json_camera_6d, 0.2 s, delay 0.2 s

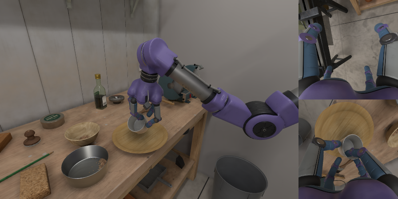R -34 76 617, -17 82 55, -71 -49 51, 62, tips 0 -43 179, -1 -1 170, -2 39 180, -48 0 179. L 54 161 -204, -44 86 27, 2 -29 96, 195, tips 0 110 179, 110 0 179, 0 -110 179, -110 0 179. Camera 402, 1 -92 -38
{"right": {"position": [-0.034, 0.076, 0.617], "rotation": [-0.683, 0.302, -0.665, -0.709, -0.492, 0.506], "gripper": 0.062, "thumb": [0.000, -0.043, 0.179], "index": [-0.001, -0.001, 0.170], "middle": [-0.002, 0.039, 0.180], "ring": [-0.048, 0.000, 0.179]}, "left": {"position": [0.054, 0.161, -0.204], "rotation": [-0.899, -0.425, -0.108, 0.024, -0.294, 0.956], "gripper": 0.195, "thumb": [0.000, 0.110, 0.179], "index": [0.110, 0.000, 0.179], "middle": [0.000, -0.110, 0.179], "ring": [-0.110, 0.000, 0.179]}}

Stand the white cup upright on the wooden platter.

{"right": {"position": [-0.031, 0.078, 0.623], "rotation": [-0.706, 0.014, -0.708, -0.613, -0.513, 0.601], "gripper": 0.047, "thumb": [0.000, -0.030, 0.176], "index": [-0.014, -0.001, 0.159], "middle": [0.004, 0.025, 0.175], "ring": [-0.048, 0.000, 0.179]}, "left": {"position": [0.055, 0.161, -0.205], "rotation": [-0.899, -0.425, -0.108, 0.023, -0.292, 0.956], "gripper": 0.195, "thumb": [0.000, 0.110, 0.179], "index": [0.110, 0.000, 0.179], "middle": [0.000, -0.110, 0.179], "ring": [-0.110, 0.000, 0.179]}}
